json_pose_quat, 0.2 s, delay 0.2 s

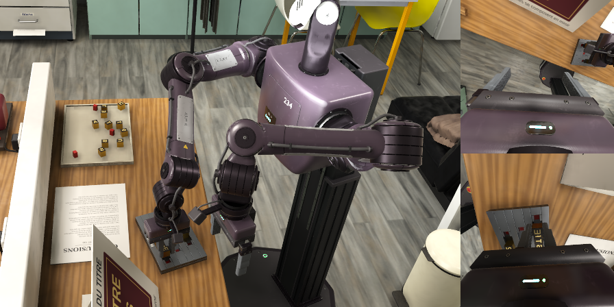R 494 90 868, 0 0 -100, 100 -1 0, 21. L 457 333 1126, 0 0 -100, 0 -100 0, 110. Base. Camera 881 973 2029, -41 -65 -64, -89 45 10
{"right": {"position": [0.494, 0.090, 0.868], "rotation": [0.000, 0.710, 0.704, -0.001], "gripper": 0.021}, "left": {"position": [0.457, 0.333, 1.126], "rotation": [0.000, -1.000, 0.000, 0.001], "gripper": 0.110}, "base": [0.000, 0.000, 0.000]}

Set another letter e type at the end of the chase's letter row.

{"right": {"position": [0.493, 0.090, 0.856], "gripper": 0.000}}
